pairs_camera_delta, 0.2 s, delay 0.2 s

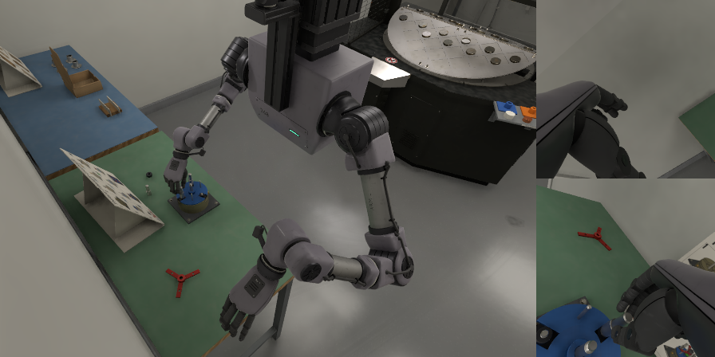R -365 43 1393, -6 70 71, -32 66 -68, 18, tips 15 30 124, 22 63 125, 5 63 125, -11 40 66, -27 38 59. L -55 303 790, -5 69 73, 73 -47 50, 96, tips 15 12 123, 26 -105 124, 5 -106 125, -16 -106 122, -40 -102 103. Base. Camera 1193, 5 -69 -72

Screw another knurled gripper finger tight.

R: position x=+0 y=-2 z=+0 rotation rx=+2.0 ry=-31.6 rz=-33.8 grip=-1 thumb thumb_x=+0 thumb_y=+0 thumb_z=+0 index index_x=+0 index_y=+0 index_z=+0 middle middle_x=+0 middle_y=+0 middle_z=+0 ring ring_x=+0 ring_y=+0 ring_z=+0 little little_x=+0 little_y=+0 little_z=+0 | L: position x=+0 y=+0 z=+0 | base forward=+0 left=+0 turn_left=+0.0
